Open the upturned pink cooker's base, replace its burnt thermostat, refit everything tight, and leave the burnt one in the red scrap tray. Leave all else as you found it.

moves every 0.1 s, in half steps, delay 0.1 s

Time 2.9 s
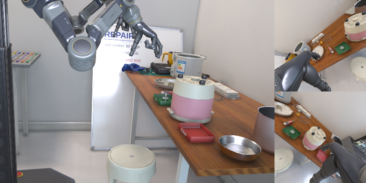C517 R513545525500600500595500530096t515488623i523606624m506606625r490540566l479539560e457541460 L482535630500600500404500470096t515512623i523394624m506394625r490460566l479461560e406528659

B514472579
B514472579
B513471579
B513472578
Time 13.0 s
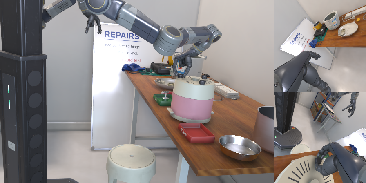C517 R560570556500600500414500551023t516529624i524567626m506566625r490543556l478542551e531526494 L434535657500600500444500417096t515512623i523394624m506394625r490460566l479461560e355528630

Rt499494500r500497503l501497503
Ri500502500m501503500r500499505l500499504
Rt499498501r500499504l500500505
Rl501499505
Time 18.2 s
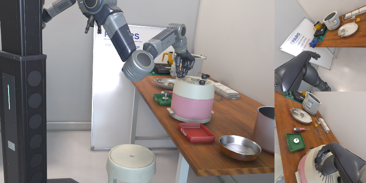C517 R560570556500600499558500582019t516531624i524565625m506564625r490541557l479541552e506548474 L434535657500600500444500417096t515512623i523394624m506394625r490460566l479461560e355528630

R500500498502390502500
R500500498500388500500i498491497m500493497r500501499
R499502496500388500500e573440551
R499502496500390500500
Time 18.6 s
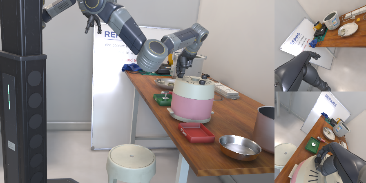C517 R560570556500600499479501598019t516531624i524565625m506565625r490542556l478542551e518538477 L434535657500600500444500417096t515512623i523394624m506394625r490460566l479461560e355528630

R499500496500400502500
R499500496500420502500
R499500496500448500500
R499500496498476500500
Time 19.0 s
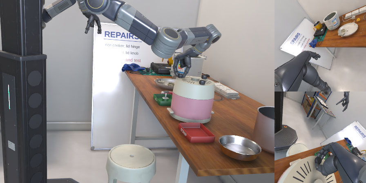C517 R560570556500600501420500560019t515531624i524565625m506565624r490542556l478542551e529527491 L434536657500600500444500417096t515512623i523394624m506394625r490460566l479461560e355528630

hold
hold
R499500494500504500500t500510497i499493498m500494498
R499500494500510500500t500503499i500498499m500498499e498498490
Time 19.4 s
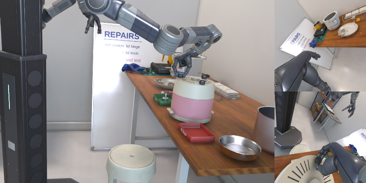C517 R560570556500600500414500551019t515531624i524565625m506565624r490542556l478542551e531526494 L434535657500600500444500417096t515512623i523394624m506394625r490460566l479461560e355528630

R499498494498524500500t500499500i500501500m500501500
R499496494498544498500t501498500i500502500m500502500
R497496496500572498500t501496500i500503500m500502500
R497496496500598500500e447548431
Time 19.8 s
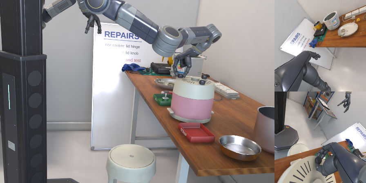C517 R560570556500600500425500566023t515530623i524567625m507568625r490542556l478542551e529528489 L434536657500600500444500417096t515512623i523394624m506394625r490460566l479461560e355528630

R498496498500608500500
R496496499500608500500t500499500
R494496501502610500500i499500500e437548459
R494498501502610500500
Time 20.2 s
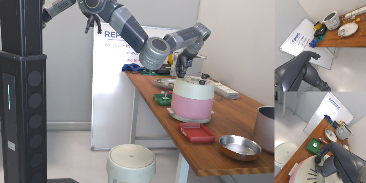C517 R560569555500600499492501600028t515527623i524570625m507569625r490542556l478542551e516539475 L434535656500600500444500417096t515512623i523394624m506394625r490460566l479461560e355528630

R496498501500608500500t500499500r500500501l500500501
R498498500500608500500t500498500r500500503l500498504
R498500500500610500500t500497500m500501500r500499503l500499503
R496500503500610500500t500498501r500498506l501498505
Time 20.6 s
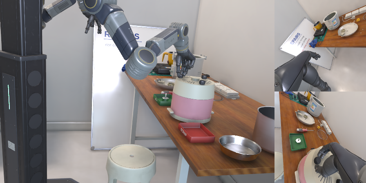C517 R560569555500600500567500574029t515526623i523570625m507569625r490542557l478541552e506548474 L434535656500600500444500417096t515512623i523394624m506394625r490460566l479461560e355528630

R498500500500610500500l500500503e525514571
R498502500498608500500t500499501r500500504l500500503
R498504500498590500500r500500502l500500502
R498508498498568500500r500500502e525494559
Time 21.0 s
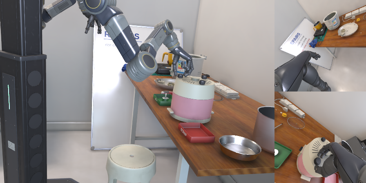C517 R560569556500600501600500502031t515524624i523570625m507570625r490540563l478540557e509552488 L434536657500600500444500417096t515512623i523394624m506394625r490460566l479461560e355528630

R497506496498538500500r500500502
Rl501500501
Rr500500501
hold
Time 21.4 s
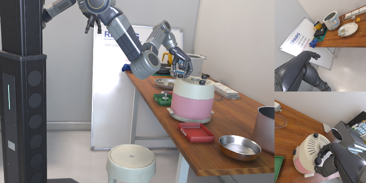C517 R559570556501600501595500470032t515523625i523570625m507570625r490541566l478540559e512552495 L434535657500600500444500417096t515512623i523394624m506394625r490460566l479461560e355528630

Rt500505500i501497501m500497501
Rt500506500m500496501
Rt500506500i500495500m500495500
Rt500502500
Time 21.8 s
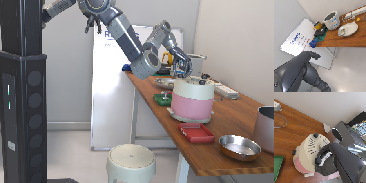C517 R559570556500600500595500470026t515527625i524568626m507568626r490540566l479540559e512552495 L434535657500600500444500417096t515512623i523394624m506394625r490460566l479461560e355528630

Rt500505498i499497499m500498499r500500499
Rt501511496i499495498m500497498r500500497l500500498
R500498498500496500500t501510497
R500498498500478500500r500500497l501500497
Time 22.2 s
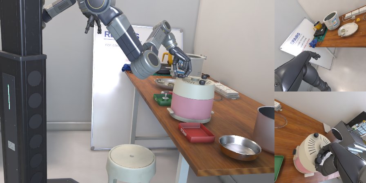C517 R559570556500600500596500471020t515529624i523565625m507564624r490540564l479540558e512552495 L434535657500600500444500417096t515512623i523394624m506394625r490460566l479461560e355528630

R500498498500452500500t501511497i500495499m499497499r500500497
R499498496500424500500t501512497r500500497l501501498e474500437
R499498496500402500500i499494499m500497499r500500497l500500498
R499498496502392500500t501514496i499493498m500496499r500500497l500500498e476486425
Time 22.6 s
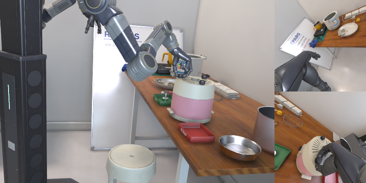C517 R559570556500600499599500514019t516530624i524565625m506563624r490540561l479540555e508552487 L434535657500600500444500417096t515512623i523394624m506394625r490460566l479461560e355528630

R500498498502390500500t500515495i499491497m500495498l500500498
R500498498500390500500t500515495i499490497m500494498r500501497l500501498
R500498498500390500500t500516495m500493498l500501498
R499498496502392502500i498490497
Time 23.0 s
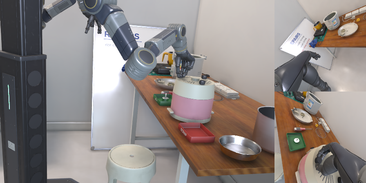C517 R560570556500600499557501582018t515531624i524565625m506563624r490541558l479541552e506547473 L434535656500600500444500417096t515512623i523394624m506394625r490460566l479461560e355528630

R499498496502392502500r499501499l500501499
R500498498500390502500
R500498498500388502500e570444550
R500498498500390502500i499489497r500502499
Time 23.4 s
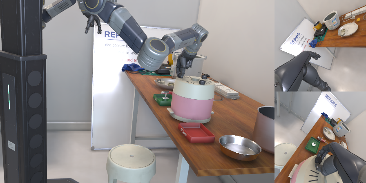C517 R560570556500600500479500598018t515532624i523565625m506564624r490542556l478542551e516538475 L434535657500600500444500417096t515512623i523394624m506394625r490460566l479461560e355528630

R500498498500394500500
R499498496500410500500
R497498496498432500500e536460559
R497498496498462500500
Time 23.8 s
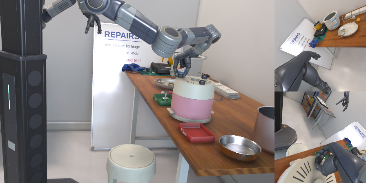C517 R560570556500600501420500560018t515532624i524565625m506564625r490543556l478542551e529527489 L434536657500600500444500417096t515512623i523394624m506394625r490460566l479461560e355528630

hold
hold
R499498496498504500500t501511497i499492498m500494498
R499498496498510500500t501504499i500497499m500498499
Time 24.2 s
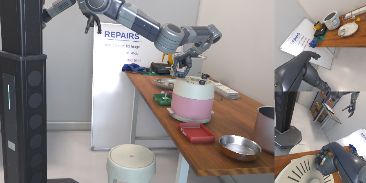C517 R560570556500600501414500551018t514532624i524565625m506564625r490543556l478542551e531524492 L434536657500600500444500417096t515512623i523394624m506394625r490460566l479461560e355528630

R497496494498524500500t500499500i500501500m500501500
R497494494498544500500t500498500i500502500m500502500
R497494494498572500500t501497500i500503500m500502500e467532444
R497494496498596500500t501496500i500504500m500502500
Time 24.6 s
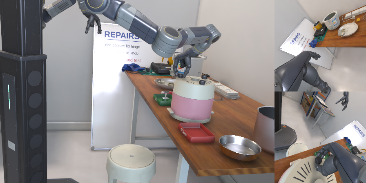C517 R560570556501600500430500571023t514530624i524568625m506568625r490543556l478542551e529527488 L434536657500600500444500417096t515512623i523394624m506394625r490460566l479461560e355528630

R496494499500608500500m500501499e441546430
R496496499502610500500
R494498501502608500500t500499500i499499500r500499501l500499501
R496498503500606500500t500499500r500499502l500500502
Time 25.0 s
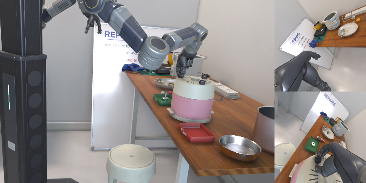C517 R560569555501600500502500600029t515526624i524571625m506569625r490543556l478542551e516536473 L434535656500600500444500417096t515512623i523394624m506394625r490460566l479461560e355528630

R496498503500604502500t500498500l500500503
R496498501500604500500m500501501r500498506l500499503
R496498501500606500500r500499504l501498505e491530532
R498498500500608500500t500499501
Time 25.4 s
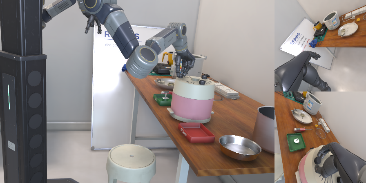C517 R559569556500600500572500569031t515524624i524570625m506570625r490541560l478541555e507545472 L434535657500600500444500417096t515512623i523394624m506394625r490460566l479461560e355528630

R500500500500610500500r500500502l501499503
R500502500498608500500r500500502e533510582
R498504500498594500500r500500502l500500502
R498506498498574498500r500500502
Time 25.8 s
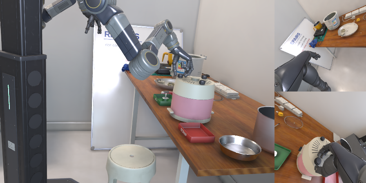C517 R559569556500600501600500497032t514524625i523570625m506570626r490541563l479539558e510550485 L434535657500600500444500417096t515512623i523394624m506394625r490460566l479461560e355528630

R497506496498544500500r500500502
hold
Rr500499501
hold
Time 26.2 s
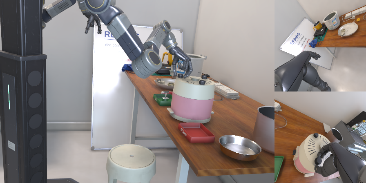C517 R559570556500600501595500470032t514524625i523570625m506570626r490541565l478539560e513550494 L434536657500600500444500417096t515512623i523394624m506394625r490460566l479461560e355528630

R498500500t501504500i500498500m500497500
Rt501506500i500495500m500495500
Rt500506500i500495500m500494500
Rt500504500i500495500m500495500
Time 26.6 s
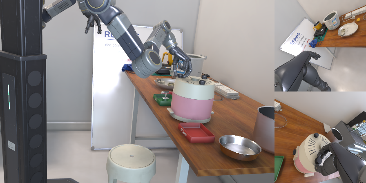C517 R559570556500600500596500470024t515528625i524567625m506567626r490540566l478539560e513550495 L434535657500600500444500417096t515512623i523394624m506394625r490460566l479461560e355528630

Rt500506498i500498499m500498499
Rt501513496i499495498m500495497r500500497l501500498
Rt502519493i499492497m500493496
R500498498500482500500t502517495r500500497l501500497e501496482
R500498498500458500500t502517495i499491498m499492498r500500497
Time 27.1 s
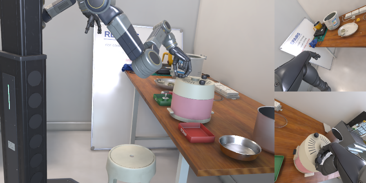C517 R559570556500600500596500472019t515531624i524565625m506564625r490540563l479539558e513550495 L434536657500600500444500417096t515512623i523394624m506394625r490460566l479461560e355528630

R499498496500428500500r500500497l501500498
R499498496500404500500r500500497l500500498e470494422
R499498496500394500500t500517494r500500497l500500498
R499498496502392500500e485472429
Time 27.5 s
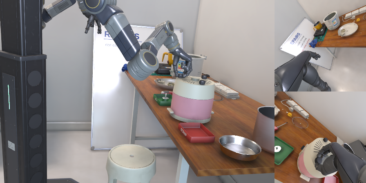C517 R559570556500600499595501530018t517531624i524565625m505563625r490540560l479540555e509550482 L434535657500600500444500417096t515512623i523394624m506394625r490460566l479461560e355528630

R499498496502392500500i498491497r500501498l500501498
R499498496502394500500
R500498498500396502500
R500498498500396502500t499516495m501493497r500501499l500501498
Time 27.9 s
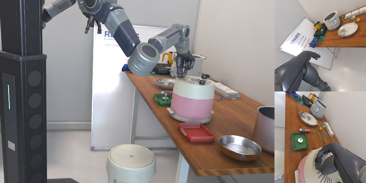C517 R559570556500600499545501589018t517532624i524565625m505563625r490541558l479540553e508543470 L434535657500600500444500417096t515512623i523394624m506394625r490460566l479461560e355528630

R500498498502394502500
R500498498502390502500
R500498498500388500500r499501499e568450562
R500498498500390500500
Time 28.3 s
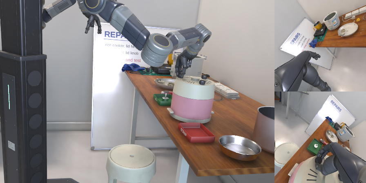C517 R560570556500600500467500594018t516532624i524565625m506564625r490541557l478541551e519534475 L434535657500600500444500417096t515512623i523394624m506394625r490460566l479461560e355528630

R500498498500404500500
R500498498500424500500e541458569
R500498498500450500500
R497498496498478500500
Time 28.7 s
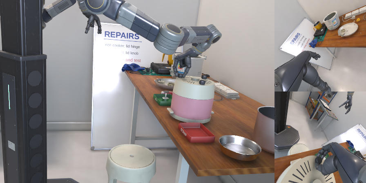C517 R560570556500600501417500555018t516532624i524565625m506564625r490542556l478541551e530524490 L434535657500600500444500417096t515512623i523394624m506394625r490460566l479461560e355528630

hold
hold
R497498496500506500500t500511497i499493498m500494498r500501500
R497498496500512500500t500503499i500498499m500498499r500501500
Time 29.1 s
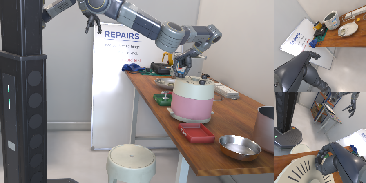C517 R560570556500600500414500551018t515532624i524565625m506565625r490542556l478541551e532523492 L434536657500600500444500417096t515512623i523394624m506394625r490460566l479461560e355528630

R497496496500524500500t500499500i500501500m500501500r500499500
R499494496498544500500t501498500i500502500m500502500r500499500
R498494498498572500500t501497500i499503500m500503500e469526442
R498494498500596500500t501495500i499504500m500503500
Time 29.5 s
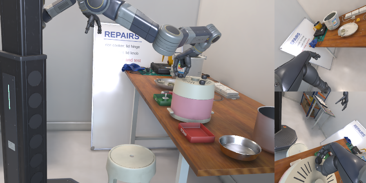C517 R560570556500600499430500571023t515530624i524568625m506568626r490542556l478541551e529525487 L434535657500600500444500417096t515512623i523394624m506394625r490460566l479461560e355528630

R495494497500608500500t500495500i500504500r500498503l501498502
R496496499500608498500t500496500i500502500r500499506l501498505
R494498501500604500500e444534452
R494498503502602500500i500499500r500500503
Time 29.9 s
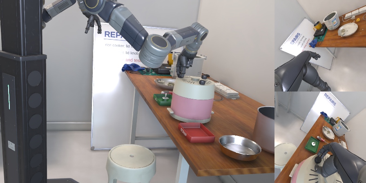C517 R560569555500600499502501600031t515525624i524572625m506570626r490540561l479539554e517535473 L434535656500600500444500417096t515512623i523394624m506394625r490460566l479461560e355528630

R496498503502600500500r500500502l500500502
R496498501500600500500i500499500r500500502
R498498500500602500500r500500502l500500502
R498500500500606500500r500500502l500500502
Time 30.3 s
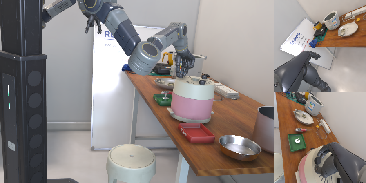C517 R559569556500600500570500572031t515524624i524571625m506570626r490540564l479539557e509541469 L434535656500600500444500417096t515512623i523394624m506394625r490460566l479461560e355528630

R498500500498610500500r500500502e523524569
R498502500498610500500l500500501
R498504500498598498500e535506584
R498506498498578500500
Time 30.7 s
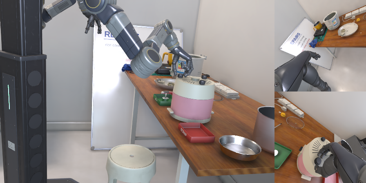C517 R559569556500600501600500500031t515524624i524570625m506570626r490540566l478539559e512547483 L434535657500600500444500417096t515512623i523394624m506394625r490460566l479461560e355528630

R498504498498550500500
hold
R497500496498504500500
hold
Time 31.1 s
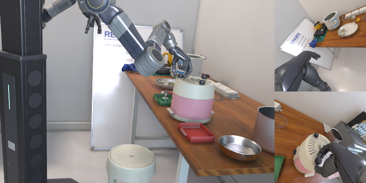C517 R559570556500600500595500470031t515524624i524570625m506570626r490540566l478539559e515548493 L434536657500600500444500417096t515512623i523394624m506394625r490460566l479461560e355528630

Rm500498499
Rt500504500i500496500m500494499
hold
Ri500495500m500496500
Rt500503500i500495500m500501500
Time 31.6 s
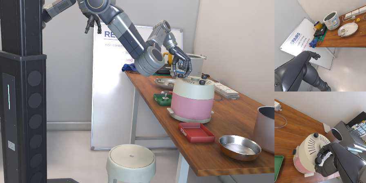C517 R559570556500600500595500470025t515527624i524567625m506566625r490540566l478539559e515548493 L434535657500600500444500417096t515512623i523394624m506394625r490460566l479461560e355528630

Rm500501500
Rt500499500i500499500m500499500
Rt500504499i499497499m500496499r500500499
Rt500509498i499495499m500495499r500500497l501500497
R498500498500486500500t500507499i499496499
R498500498500462500500t500508498i499496499r500500497
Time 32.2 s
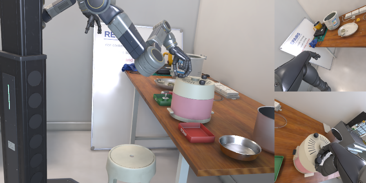C517 R559570556500600500595500470021t515529624i524564625m506564625r490540565l478539558e515548493 L434535657500600500444500417096t515512623i523394624m506394625r490460566l479461560e355528630

R498500498500434502500t501510497i499495498m500495498r500500497l501501498e483496440
R497500496500410502500t501511497i499494498l501501498
R499500496500396500500t501513496i499493497m500493497r500500497l500501498e471484416
R499500496502390500500t500514495i499491497l500500498
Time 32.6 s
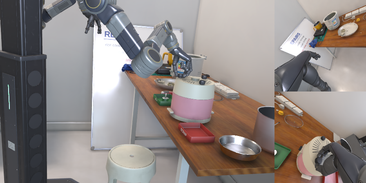C517 R559570556499600499600501506019t516530624i523564625m506564625r490540561l479540555e511547481 L434536657500600500444500417096t515512623i523394624m506394625r490460566l479461560e355528630

R497498496502392502500t499515495m500493497r500501497l500500498
R499498496502398500500l500501498
R500498498502400500500m500492497r500501498
R499498496500400500500
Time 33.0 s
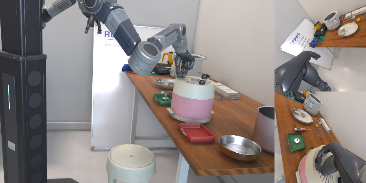C517 R559570556500600499557501582019t516531623i523564625m506564625r490541558l479541552e509540468 L434535657500600500444500417096t515512623i523394624m506394625r490460566l479461560e355528630

R499498496500398502500
R500500498500396502500t500513496r499501499l500501499
R500500498500392502500e564456559
R500498498500390500500
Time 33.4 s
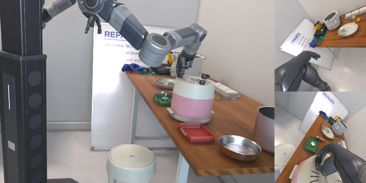C517 R560570556500600499485501599019t516531623i523564625m507564625r490542557l478542551e519533473 L434536657500600500444500417096t515512623i523394624m506394625r490460566l479461560e355528630

R500498498500396500500
R500498498500414502500
R500498498500438502500e532466560
R499498496500468500500i499492498r500501499
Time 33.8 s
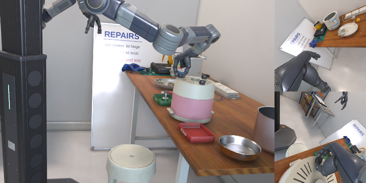C517 R560570556500600500422500563019t516531623i523564625m507564625r490542556l478542551e530524488 L434536657500600500444500417096t515512623i523394624m506394625r490460566l479461560e355528630

Rt499508498i499494499m499494498
Rt500510497i499493498m499493497
Rt500512497i499492498m499492497
Rt500508498i500495499m500494498
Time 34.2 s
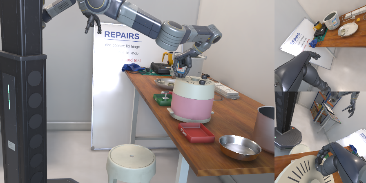C517 R560570556499600501414499551019t515531623i523564625m506565625r490543556l478542551e532521492 L434535657500600500444500417096t515512623i523394624m506394625r490460566l479461560e355528630

R500498498498506498500t500502500i500499500m500499500
R500498498498514498500t500499500i500501500m501501500
R499498496500528500500t500497500i499503500m500502500
R497496496500550500500t500496500i499504500m500503500
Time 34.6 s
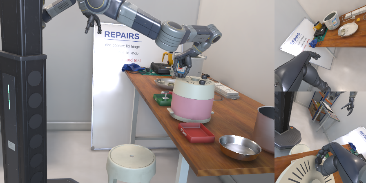C517 R560570556500600500418500557022t515529624i524566626m506567625r490543556l478542551e532522491 L434535657500600500444500417096t515512623i523394624m506394625r490460566l479461560e355528630

R498494498500578500500i500503500e464530435
R498494498500598500500
R496496499500608500500
R494496499500610500500r500500501e441534436
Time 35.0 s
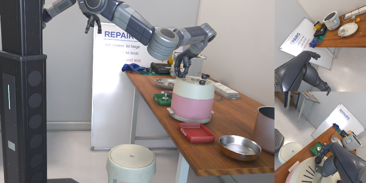C517 R560569555500600499466501594028t515526624i524570626m506569625r490543556l478542551e524528478 L435535656500600500444500417096t515512623i523394624m506394625r490460566l479461560e355528630

R494496501500606500500r500499502l500499501e443544460
R494498501500604500500e447554486
R496498503500602500500t500499500m500501500r500499502l500499501
R498498500500600498500r500499504l500500503
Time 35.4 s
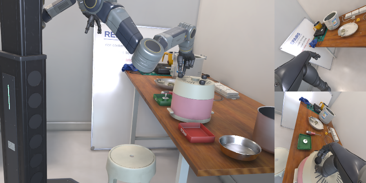C517 R559569555499600500543501590029t515526624i524570626m506569625r490542557l478541552e512538468 L434535656500600500444500417096t515512623i523394624m506394625r490460566l479461560e355528630

R498500500500604498500t500498501l501499504
R498500500500608500500i500501500
R498500500498610500500r500500502l501498504e528520575
R500502500498608500500r500500502
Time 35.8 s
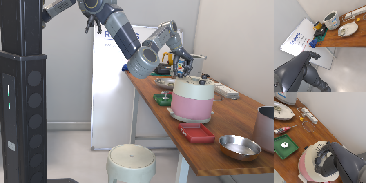C517 R559569556500600501590500543031t515524624i524570626m506570625r490541561l478540555e509546476 L434535656500600500444500417096t515512623i523394624m506394625r490460566l479461560e355528630

R500504500498592498500r500500502e540494575
R498506498498570500500r500500502l500500502
R498504498498540500500r500500502
R498502498498514500500r500500502
